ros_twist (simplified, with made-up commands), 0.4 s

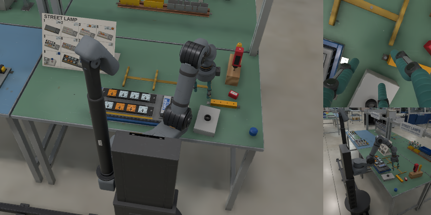R 521 -194 110, 16 -7 -98, 87 -45 18, 71. Base. Camera -782 -119 1453, 65 7 -76, 15 -99 3

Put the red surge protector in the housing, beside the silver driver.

twist: {linear: {x: 0.120, y: -0.212, z: 0.001}, angular: {x: -0.10, y: -0.20, z: 0.04}}
gripper: {position: 0.071}
cmd_vel: {linear: {x: 0.000, y: 0.000}, angular: {z: 0.000}}
